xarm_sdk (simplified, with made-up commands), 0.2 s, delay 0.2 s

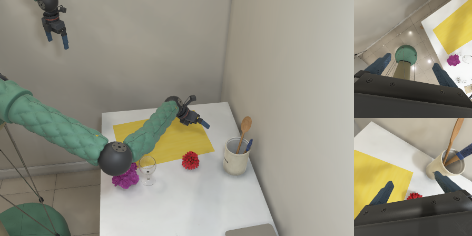R 773 -725 214, 54 -35 -77, -12 -93 34, 108. L 541 -44 537, 0 0 -100, 0 -100 0, 110. Camera -340 -1418 1446, 59 44 -67, 60 -80 1
right.set_servo_cartesian([773.2, -725.3, 214.0, 156.0, -33.1, 6.4])
right.set_gripper_position(835)
left.set_servo_cartesian([541.5, -43.7, 537.3, -179.9, 0.1, 0.0])
left.set_gripper_position(850)

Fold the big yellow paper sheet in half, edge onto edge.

right.set_servo_cartesian([766.6, -678.3, 210.1, 160.3, -22.1, 18.7])
left.set_servo_cartesian([541.5, -43.5, 537.3, -179.9, 0.0, 0.0])
